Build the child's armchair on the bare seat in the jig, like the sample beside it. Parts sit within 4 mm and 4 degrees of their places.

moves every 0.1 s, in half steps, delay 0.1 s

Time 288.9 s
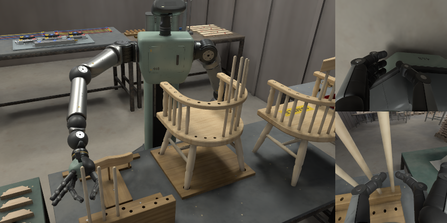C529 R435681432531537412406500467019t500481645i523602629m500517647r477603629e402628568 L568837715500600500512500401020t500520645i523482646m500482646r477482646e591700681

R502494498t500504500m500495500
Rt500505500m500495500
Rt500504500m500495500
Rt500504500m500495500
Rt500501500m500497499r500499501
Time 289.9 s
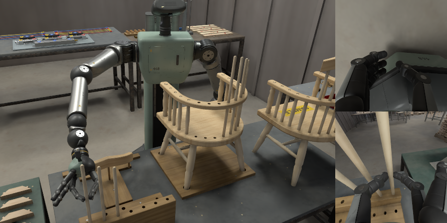C529 R436678431531537412406500467007t500486644i523597634m500511646r477598633e403628567 L568837715500600500512500401020t500520645i523482646m500482646r477482646e591700681

R500398502i500494505r500494505
R500390502i500493505r500493505
R498392506
R490398524
R485412546i500498501r500497502e455442537
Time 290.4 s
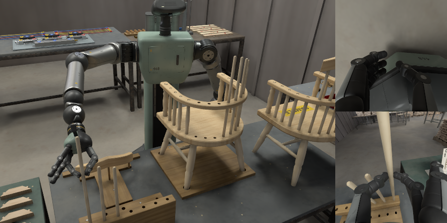C529 R435650432531537412406500467007t500486644i523589640m500511646r477590640e399613569 L568837715500600500512500401020t500520645i523482646m500482646r477482646e591700681

R493420560500498500500i500497501
R515428564
R545436559500496500500i500496502
R571442549500494500500i500494503
R581446544
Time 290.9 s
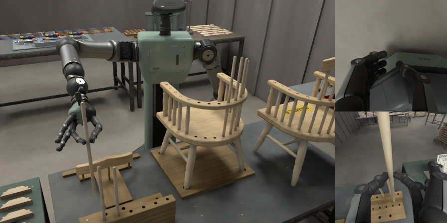C529 R440631448533537413406500465007t500486644i523585642m500511646r477587641e387600580 L568837715500600500512500401020t500520645i523482646m500482646r477482646e591700681

R583446544500496500500i500495502
R581444546500494500500i500496502
R581446546500494500500
R581446544500494500500e524460500
R579446544502494500500
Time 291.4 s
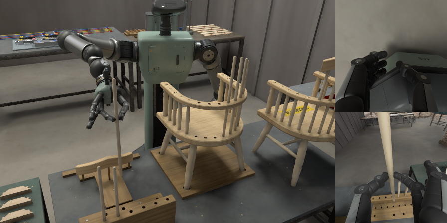C529 R460618459536537414408500461007t500486644i523579645m500511646r477587641e390592582 L568837715500600500512500401020t500520645i523482646m500482646r477482646e591700681

R581444546500494500500
R579448544500496500500
R579446544500496500500
R579444546500494500500
R579446546500494500500
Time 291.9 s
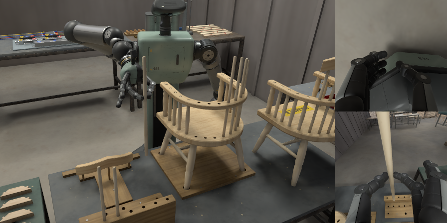C529 R485602472541537416410500456007t500486644i523578645m500511646r477587641e398581582 L568837715500600500512500401020t500520645i523482646m500482646r477482646e591700681

R579446546500496500500
R581444544500496500500
R579446544500494500500
R577448546
R579444546500496500500e560458509
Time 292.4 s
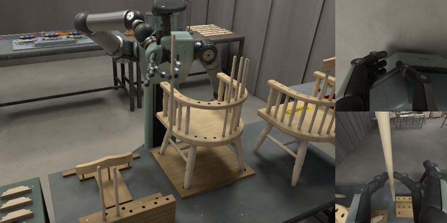C529 R507588484545537419412500452007t500486644i523578645m500511646r477587641e410572582 L568837715500600500512500401020t500520645i523482646m500482646r477482646e591700681

R581442546500494500500e562458513
R577448546500494500500
R579452546500494500500
R581456546500496500500
R583464548498496500500
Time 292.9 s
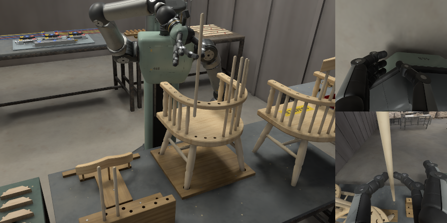C529 R529574496549537421415500448007t500486644i523578645m500511646r477587641e427562585 L568837715500600500512500401020t500520645i523482646m500482646r477482646e591700681

R587474550498494500500
R589486552500492500500
R585496550500494500500
R567500539498496498500
R547500529498496498500
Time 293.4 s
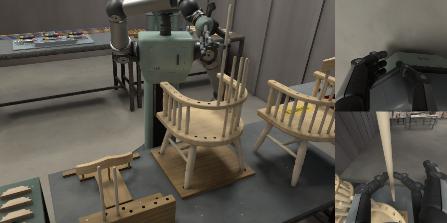C529 R554570509552537423418500443007t500486644i523578645m500511646r477587641e445557588 L568837715500600500512500401020t500520645i523482646m500482646r477482646e591700681

R522500514500496500500
R504498506
hold
hold
R492498516
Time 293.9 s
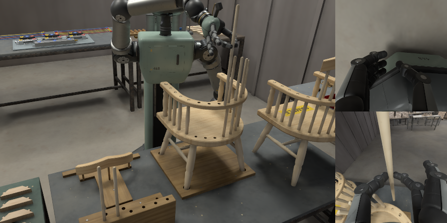C529 R558570512554537424419500442007t500486644i523578645m500511646r477587641e450557589 L568837715500600500512500401020t500520645i523482646m500482646r477482646e591700681

R487498532
R483498540
R481500540
R487504528
R492508514
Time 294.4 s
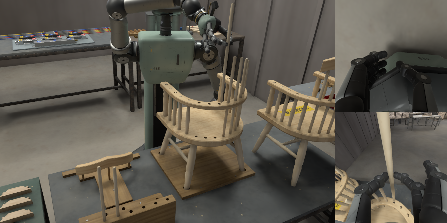C529 R556571519554537424419500442007t500486644i523578645m500511646r477587641e445555591 L568837715500600500512500401020t500520645i523482646m500482646r477482646e591700681

R496512506
R498512504
R498510504
R496510504
R496506502
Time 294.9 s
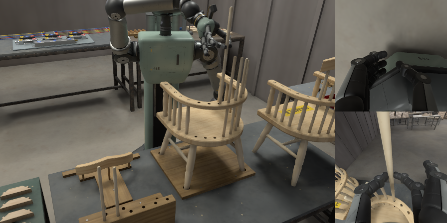C529 R555574521554537424419500442007t500486644i523578645m500511646r477587641e444556590 L568837715500600500512500401020t500520645i523482646m500482646r477482646e591700681

hold
hold
hold
R498514502
R498534502
R498556502
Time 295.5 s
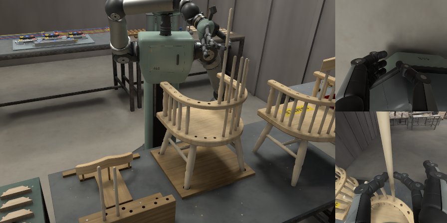C529 R555576521554537424419500442007t500486644i523578645m500511646r477587641e443556589 L568837715500600500512500401020t500520645i523482646m500482646r477482646e591700681

R498570502
R498582502
R498590502e502522478
R498588502
R500576504500500502500
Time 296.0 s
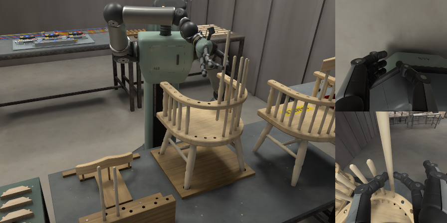C529 R555594521554537424419500442007t500486644i523578645m500511646r477587641e443562583 L568837715500600500512500401020t500520645i523482646m500482646r477482646e591700681

R498556502
R498536502
R496516502
R498504502t500508497m500489496
hold
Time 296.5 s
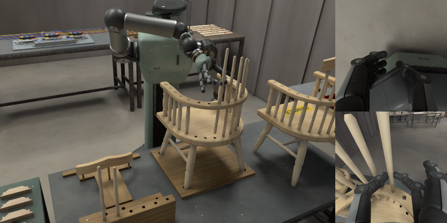C529 R555611521554538424419499442007t500486644i523578645m500511646r477587641e444566580 L568837715500600500512500401020t500520645i523482646m500482646r477482646e591700681

R498498502
R496500502
R496506502498500498500
R494514504498500496500
R496520502m500487495
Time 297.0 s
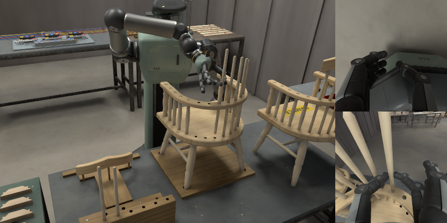C529 R555611521554537424419499442007t500487644i523578645m500512647r477587641e444566579 L568837715500600500512500401020t500520645i523482646m500482646r477482646e591700681

R498520502
R498520504
R498520504
R498512502
hold
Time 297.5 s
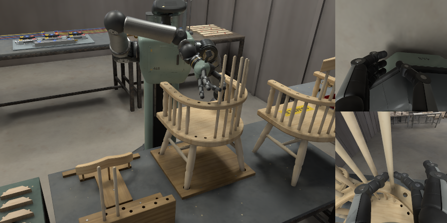C529 R555617521554536424419500442007t500487644i523578645m500511647r477587641e444569577 L568837715500600500512500401020t500520645i523482646m500482646r477482646e591700681

hold
R496504502
R498512502t500505498m500490496
R498516500t500502499m500497499
R498514500t500499500m500501500
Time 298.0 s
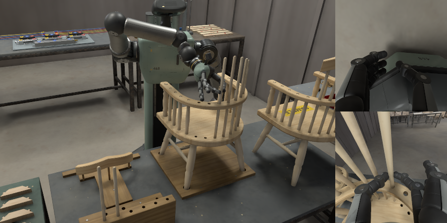C529 R555620521554536424419500442007t500487644i523578645m500511647r477587641e444570577 L568837715500600500512500401020t500520645i523482646m500482646r477482646e591700681

hold
Rt500499500m500501500
Rt500499500
Rt500497500m500503500
Rt500492500i500508496m500507499r500505497
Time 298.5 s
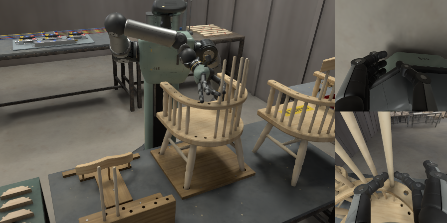C529 R555622521554536424419500442011t500485644i523578645m500513647r477587641e444571576 L568837715500600500512500401020t500520645i523482646m500482646r477482646e591700681

R496496506t500493500i500514492m500506499r500508494
R486494518t500496500i500516491r500511492
R473492531i500513491r500511492
R451490537500502500500i500512491r500508493
R431490535500506500500i500508493r500505496
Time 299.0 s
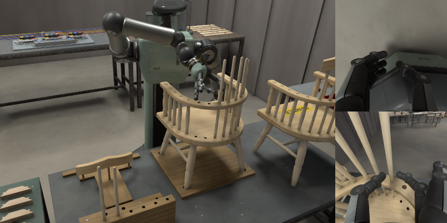C529 R551621525554536424419500442023t500479645i523594636m500520646r477599633e442569577 L568837715500600500512500401020t500520645i523482646m500482646r477482646e591700681

R412492512500508500500i500507495r500504496e438484517
R402492486500510500500r500503498e426494515
R394494474500512500500r500504496e418504514
R396496474500512500500e418510514
R396498474502512500500r500502498e418514516
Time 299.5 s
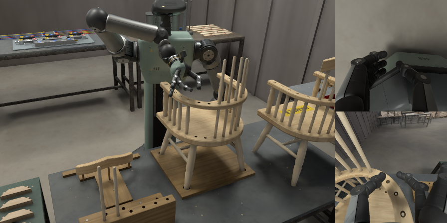C529 R526619524547536420414500449023t500479645i523602629m500520646r477601631e424567581 L568837715500600500512500401020t500520645i523482646m500482646r477482646e591700681

R397502470502512500500e418520516
R403508464500510500500e420530514
R407518458500510502500e424540512
R413530450500508500500e428550509
R419540444500506500500e434556507
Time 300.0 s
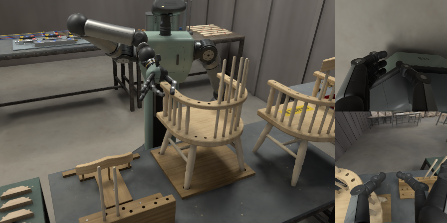C529 R502621515540537416410500457023t500479645i523602629m500520646r477603629e401574585 L568837715500600500512500401020t500520645i523482646m500482646r477482646e591700681

R427548441500504500500e442558505
R435554439500502500500
R439554437500502500500
R439556437500504500500
R439556439
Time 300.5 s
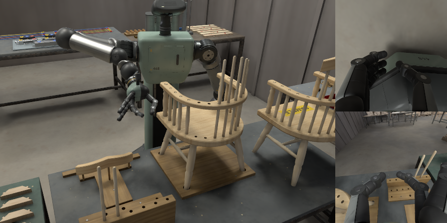C529 R482635498536537415408500461023t500479645i523602629m500520646r477603629e386590586 L568837715500600500512500401020t500520645i523482646m500482646r477482646e591700681

R439556437498502500500
R439556437
R439556437500502500500e492532496
R439556439500504500500e500528490
R443554439e504530486
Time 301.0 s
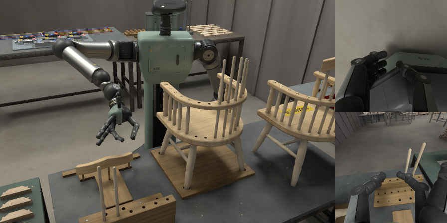C529 R464653477534537414407500464023t500479645i523602629m500520646r477603629e381602585 L568837715500600500512500401020t500520645i523482646m500482646r477482646e591700681

R441556439e506528486
R439556437500502500500
R441554439500504500500
R445556439
R459556439498502500500
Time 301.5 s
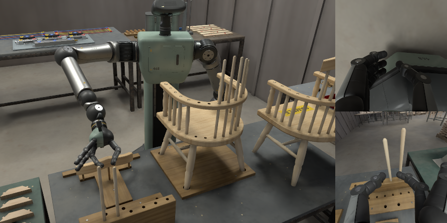C529 R447669459532538413406500466023t500479645i523602629m500520646r477603629e384610581 L568837715500600500512500401020t500520645i523482646m500482646r477482646e591700681

R475554441
R493544454500502500500
R505528472
R506512488
hold
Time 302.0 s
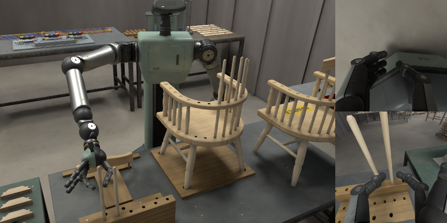C529 R443680447531537413406500466023t500479645i523602629m500520646r477603629e393619573 L568837715500600500512500401020t500520645i523482646m500482646r477482646e591700681

hold
hold
R500498502
hold
R502498502
R502498500
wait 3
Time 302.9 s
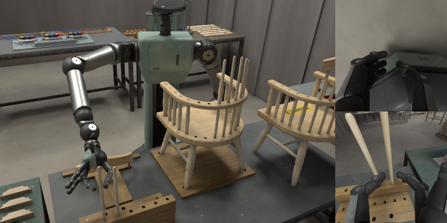C529 R444681446531537412406500467023t500479645i523602629m500520646r477603629e394620572 L568837715500600500512500401020t500520645i523482646m500482646r477482646e591700681

R506498492
R510496480t500501500m500499500
R515498470m500498500
R513500468t500504499i500497502m500493498r500497503
R513498472t500501500i500501500m500498500r500501500
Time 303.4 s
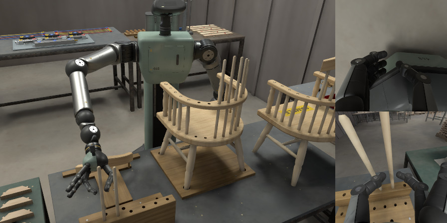C529 R446681441531537413406500466021t500480645i523602629m500519646r477603629e398621570 L568837715500600500512500401020t500520645i523482646m500482646r477482646e591700681

R508496478t500502499i500500501m500497499r500499501
R504496490t500500501i500502498m500502501r500501499
R500496498t500503501m500498501
Rm500497501
Rt500504500i500502498
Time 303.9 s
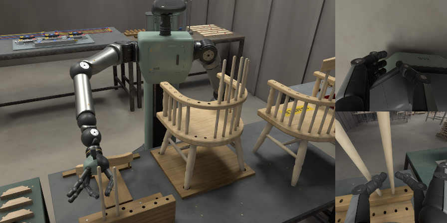C529 R447681437531537413406500467016t500482645i523600632m500516646r477601631e403623567 L568837715500600500512500401020t500520645i523482646m500482646r477482646e591700681

Rt500505500m500495500
Rt500505500m500495500
Rt500505500m500495500
R500494502t500502499i500503497m500496498r500501499
R500474502t500505497i500501499m500491495r500499500
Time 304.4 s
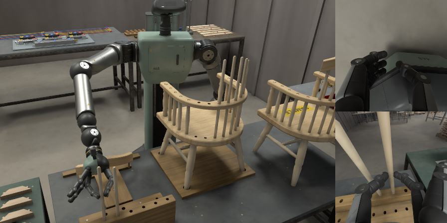C529 R447681437531537413406500467009t500486646i523599632m500512648r477601631e403623567 L568837715500600500512500401020t500520645i523482646m500482646r477482646e591700681

R500448502t500508496i500497502m500486493r500496504
R500418502i500495504m500487494r500493505
R500398502i500494504r500494505
R500386502i500496503r500493505
R498392506r500493504
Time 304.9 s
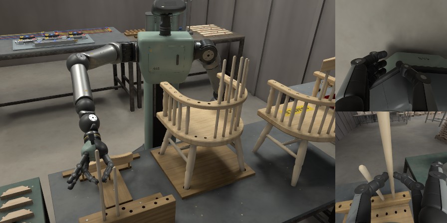C529 R447662437531537412406500467007t500486645i523590639m500511646r477593637e400614569 L568837715500600500512500401020t500520645i523482646m500482646r477482646e591700681

R490398524
R483412546i500500499r500495503
R493418562r500493504e455448545
R515424566e465452541
R543432559e483460528
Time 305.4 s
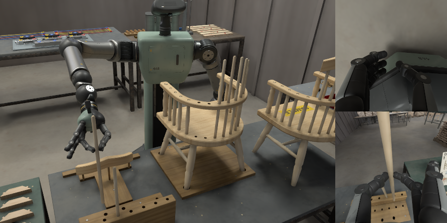C529 R445637447531537412406500467007t500486645i523586642m500511646r477584642e392600577 L568837715500600500512500401020t500520645i523482646m500482646r477482646e591700681

R565438551e502462514
R579440548e514464506
R577440548e520462504
R575438547e524458504
R577438548e530458503
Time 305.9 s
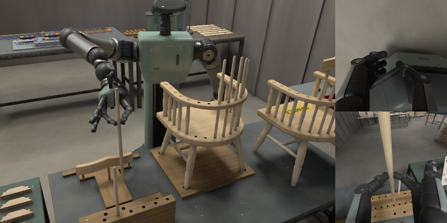C529 R462622460531537412406500467007t500486645i523584643m500511646r477581644e392589582 L568837715500600500512500401020t500520645i523482646m500482646r477482646e591700681

R575440547e532460501
R577438548500498500500e536458503
R575438547e542456503
R573440547
R577438548
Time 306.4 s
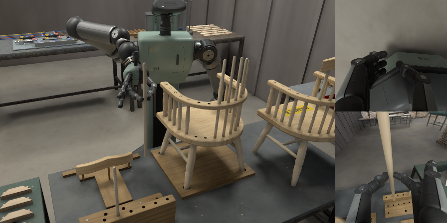C529 R482606473532537413406500466007t500486645i523584643m500511646r477581644e401577583 L568837715500600500512500401020t500520645i523482646m500482646r477482646e591700681

R575440547
R575440547
R573440547
R575438547
R573440545
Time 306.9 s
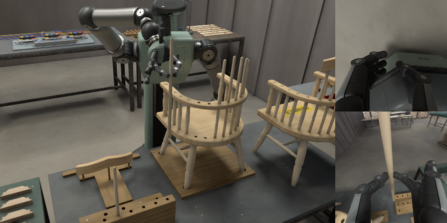C529 R506588487532537413406500466007t500486645i523584643m500511646r477581644e415566585 L568837715500600500512500401020t500520645i523482646m500482646r477482646e591700681

R575440547e568460521
R573442549
R577446552
R581456552
R583468552
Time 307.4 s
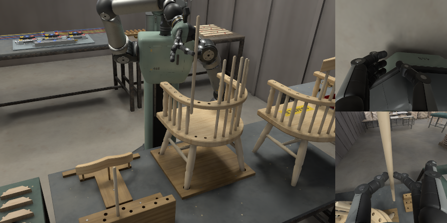C529 R527573500532537413406500466007t500486645i523584643m500511646r477581644e434556590 L568837715500600500512500401020t500520645i523482646m500482646r477482646e591700681

R583480554
R565490545498498498500
R545498533
R520500516
R502500504500500500500
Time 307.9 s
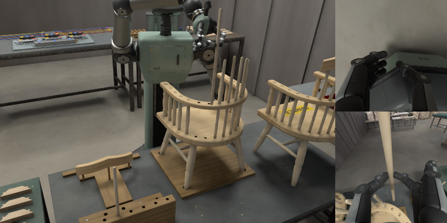C529 R545570512533537413406500465007t500486645i523584643m500511646r477581644e451553595 L568837715500600500512500401020t500520645i523482646m500482646r477482646e591700681

hold
R498498502
R498498506
R496498518
R491498530
